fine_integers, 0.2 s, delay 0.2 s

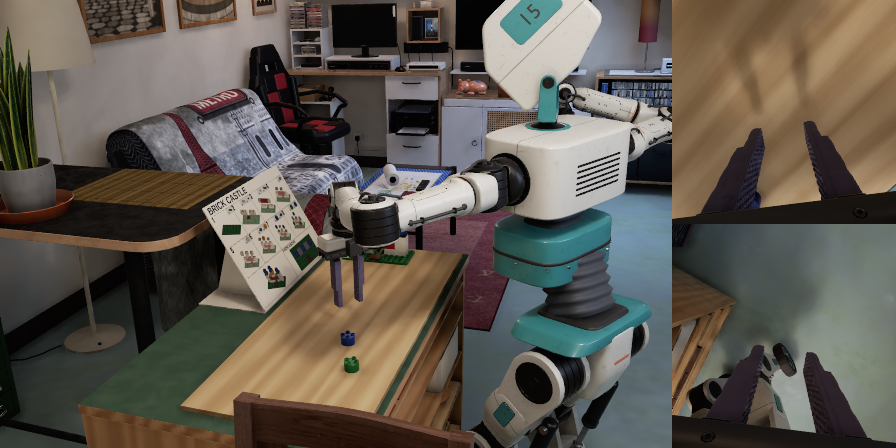R 280 -370 194, 0 0 -100, -63 -78 0, 44. L 316 407 65, 0 0 -100, -18 -98 0, 44. Base. Camera -897 1406 803, 74 -59 -33, -64 -77 -4
28014,-37001,19422,29599,-10490,-21,4355,31558,40718,6475,31250,-2899,26,4381,0,0,0

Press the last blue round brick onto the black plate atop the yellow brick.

28036,-36998,19412,29588,-10484,-5,4355,23984,47772,6038,31410,740,61,4381,0,2,4
